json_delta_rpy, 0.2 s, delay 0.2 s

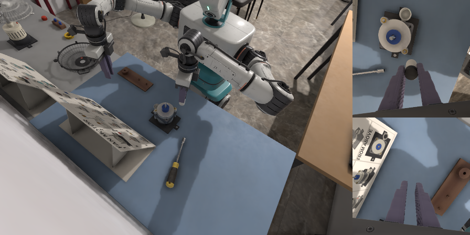R 523 -190 1115, 0 0 -100, -87 -50 0, 16. L 378 126 1126, -1 1 -100, -87 -49 0, 23. Base. Camera 757 398 1715, -41 -32 -85, -70 71 8

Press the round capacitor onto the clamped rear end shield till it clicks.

{"right": {"position": {"x": 0.0, "y": -6.6, "z": 0.5}, "rotation": {"roll": -0.1, "pitch": -0.1, "yaw": 2.7}}, "left": {"position": {"x": 20.5, "y": -35.8, "z": -7.6}, "rotation": {"roll": 0.1, "pitch": 0.0, "yaw": -2.0}, "grip": 0.00}}
